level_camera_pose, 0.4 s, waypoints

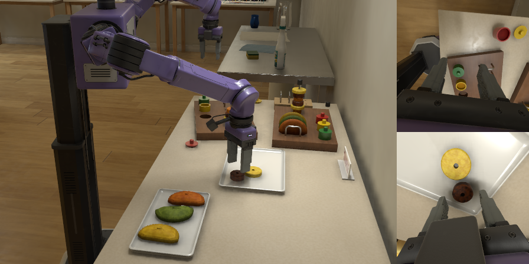R 122 592 1178, 0 100 0, 47 0 -88, 60. L 53 433 1878, 1 100 4, 96 0 -28, 56. Base. Camera 649, 0 39 92, 100 -1 0
R530648544500600500547500412060 L513608719501600504596500472056 B500500500

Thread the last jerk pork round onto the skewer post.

R530652544500600500547500412053
